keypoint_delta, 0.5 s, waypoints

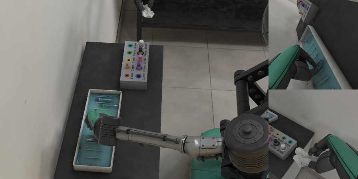R 37 840 1142, 2 93 -37, -100 -1 -9, 8, tips 11 29 125, 24 53 126, 5 51 128, -10 43 56, -22 42 51. L -112 931 633, -39 92 4, -8 0 -100, 0, tips 15 -40 124, 16 -56 125, 7 -43 71, -10 -41 63, -22 -40 57. Base. Camera 960, 0 75 66, 100 0 0

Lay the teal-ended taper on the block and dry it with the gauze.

R500500500492500500508500501t505520495i498492497m500489494r500500499l500500500 L487457502551515485553515507t500511500i499491500m499499504r500501503l501501503 B500500500
